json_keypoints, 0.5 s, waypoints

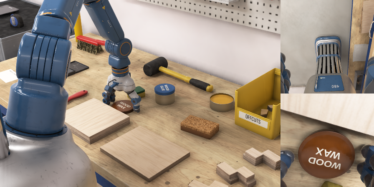R 250 -568 924, 1 0 -100, 97 22 1, 97, tips 0 -60 116, 15 59 118, -15 59 117. L 517 -7 1237, 0 0 -100, 0 -100 0, 115, tips 0 72 116, 15 -71 117, -15 -71 117. Camera -808 265 1656, 67 -58 -46, -68 -73 -6
{"right": {"points": [248.7, -568.8, 1044.3, 193.5, -581.3, 923.5, 307.1, -555.2, 925.1], "thumb": [0.0, -60.4, 115.7], "index": [15.3, 58.7, 117.7], "middle": [-15.4, 58.8, 117.4]}, "left": {"points": [516.8, -7.4, 1357.2, 516.8, -74.7, 1237.2, 516.8, 59.9, 1237.2], "thumb": [0.0, 72.0, 115.6], "index": [15.2, -70.7, 117.3], "middle": [-15.2, -70.7, 117.3]}}

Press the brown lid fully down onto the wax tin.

{"right": {"points": [247.5, -568.1, 1037.6, 198.8, -579.4, 916.9, 299.8, -556.3, 918.4], "thumb": [0.0, -51.5, 115.7], "index": [15.3, 51.0, 117.6], "middle": [-15.4, 50.4, 117.3]}, "left": {"points": [516.3, -7.0, 1357.2, 516.4, -74.2, 1237.1, 516.4, 60.4, 1237.2]}}
